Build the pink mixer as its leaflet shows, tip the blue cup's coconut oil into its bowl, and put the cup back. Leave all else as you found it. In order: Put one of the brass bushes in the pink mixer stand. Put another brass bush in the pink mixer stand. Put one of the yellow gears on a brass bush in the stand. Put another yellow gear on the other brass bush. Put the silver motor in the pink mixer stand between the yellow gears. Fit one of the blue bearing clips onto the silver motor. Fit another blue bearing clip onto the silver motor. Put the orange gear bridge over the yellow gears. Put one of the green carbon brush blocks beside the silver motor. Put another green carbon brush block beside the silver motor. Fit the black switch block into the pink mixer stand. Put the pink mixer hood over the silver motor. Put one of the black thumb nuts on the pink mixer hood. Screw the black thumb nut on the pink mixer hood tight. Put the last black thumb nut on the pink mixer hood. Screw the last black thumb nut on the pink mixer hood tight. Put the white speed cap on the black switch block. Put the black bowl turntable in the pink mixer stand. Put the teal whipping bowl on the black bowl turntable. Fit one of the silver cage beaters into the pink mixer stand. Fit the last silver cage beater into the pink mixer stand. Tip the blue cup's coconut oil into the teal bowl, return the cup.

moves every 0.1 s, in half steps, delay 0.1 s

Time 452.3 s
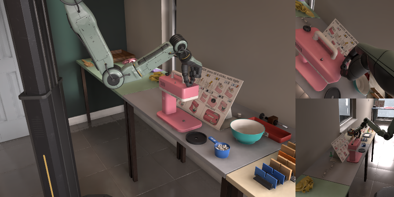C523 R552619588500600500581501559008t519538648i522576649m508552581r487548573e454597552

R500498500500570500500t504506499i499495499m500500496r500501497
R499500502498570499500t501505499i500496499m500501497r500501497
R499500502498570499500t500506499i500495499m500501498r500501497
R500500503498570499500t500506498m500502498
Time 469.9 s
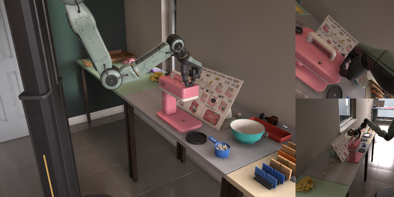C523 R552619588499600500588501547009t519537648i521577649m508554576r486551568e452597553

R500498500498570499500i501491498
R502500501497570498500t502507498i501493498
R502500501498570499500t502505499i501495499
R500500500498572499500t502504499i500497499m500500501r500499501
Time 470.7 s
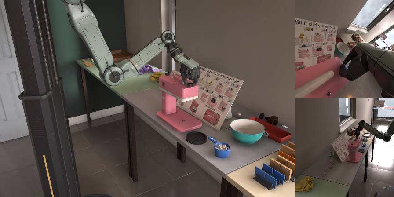C523 R552619588500600500580500440010t520536648i521577650m508553579r486550570e455595565

R501500498499512502500t500502500i500499500m500501499r500501499
R501500498499448502500t501500500i500501500m500501498r500501498
R498498499499424502500t501499500
R498500496500422500500i500501500
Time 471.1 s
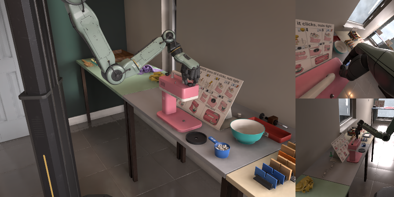C523 R552619588500600499591500458012t521535648i521578650m508554578r486551569e453596562

R500502497500424500500t499499500i500501500
R502502501500426500500
R502500501502428501500
R498500499503430500500i500499500
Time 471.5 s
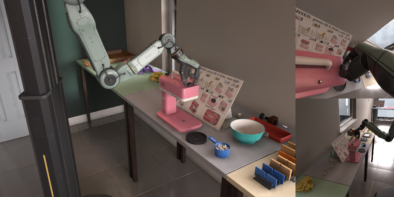C523 R552619588500600499599501513014t520534649i521579650m508554578r486551569e449598556

R498500499503430500500i500499500
R498500499502428501500t500499500m500499502r500499501
R501502498502426501500t500498500i500501500m500499503r500499503
R503502500502424501500r500499503
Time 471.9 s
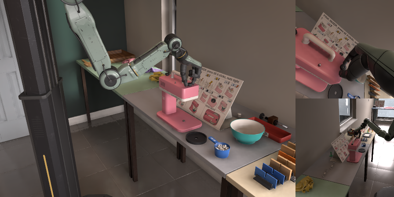C523 R552619588500600499578500563014t520533649i521579650m509553579r486550570e454597552

R500500500502422501500m500500503r500499503
R500498500502420501500t500502500m499500510r500498509
R501500498500416503500t500501500i500501500m499500509
R501500498500426503500t500510498i501491498m500500504r500500504
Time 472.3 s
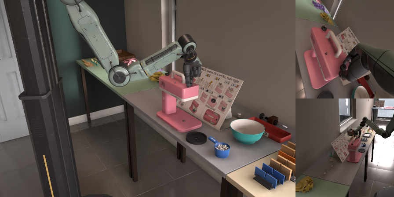C523 R552619588501600499528501596014t520533649i521580650m508552588r486548579e468591551

R500498500502486501500t502523493i503477493m500500497r500501497
R499498502502552501500t504535486i506466486r500500496
R496498499500578500500t503531487i505471488m500500496r500500496
R497498500500580500500t503528490i504475491m500500496r500500497
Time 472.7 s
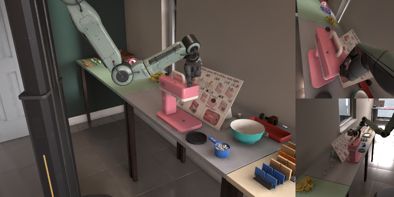C523 R552619588500600499547501588007t518538647i521576649m508552585r486549575e463593551

R499498502500578500500t504524492i504477492m500500496r500500497
R500498500500576497500t505521493i503480493m500500496r500501497
R500498500500574497500t505515496i502486496m500500496r500501497
R499498502498572499500t504510498i501491498m500500496r500501497
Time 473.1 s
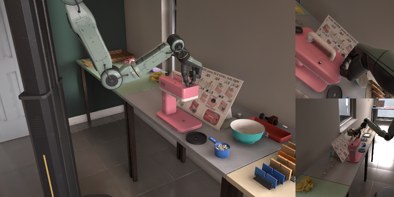C523 R552619588500600500588500547008t519538648i521576649m508552580r486550571e451597553

R499498502498570499500t503507498i501494498r500501497
R500500500498568499500t502505499i500496499m500501498r500501497
R500500500500568500500t502503499i500497499m500502499r500501498
R502498501500572500500t502505499i501496499m500501500r500501500
